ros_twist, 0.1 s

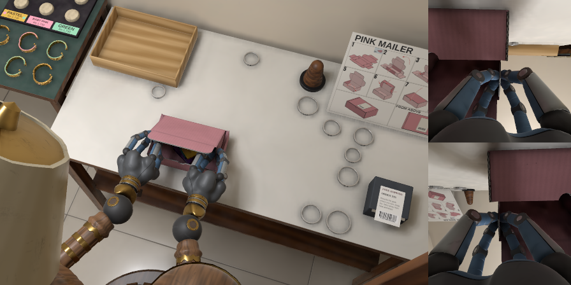R 601 -103 919, 96 1 -28, 20 69 69, 7, tips 0 -15 178, 10 0 179, 0 11 179, -12 -2 178. L 597 105 917, 96 3 -29, -23 69 -68, 7, tips 0 14 178, 11 -1 178, 1 -12 178, -10 1 178. Base. Camera 50 -285 2301, 39 13 -91, 30 -96 -1

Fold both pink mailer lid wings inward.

right_twist: {linear: {x: 0.000, y: 0.000, z: 0.000}, angular: {x: 0.00, y: 0.00, z: 0.00}}
right_gripper: {position: 0.000}
right_thumb: {thumb_x: 0.000, thumb_y: 0.000, thumb_z: 0.000}
right_index: {index_x: 0.000, index_y: 0.000, index_z: 0.000}
right_middle: {middle_x: 0.000, middle_y: 0.000, middle_z: 0.000}
right_ring: {ring_x: 0.000, ring_y: 0.000, ring_z: 0.000}
left_twist: {linear: {x: 0.000, y: 0.000, z: 0.000}, angular: {x: 0.00, y: 0.00, z: 0.00}}
left_gripper: {position: 0.000}
left_thumb: {thumb_x: 0.000, thumb_y: 0.032, thumb_z: 0.023}
left_index: {index_x: 0.040, index_y: 0.001, index_z: 0.020}
left_middle: {middle_x: -0.003, middle_y: -0.035, middle_z: 0.020}
left_ring: {ring_x: -0.041, ring_y: 0.010, ring_z: 0.021}
cmd_vel: {linear: {x: 0.000, y: 0.000}, angular: {z: 0.00}}
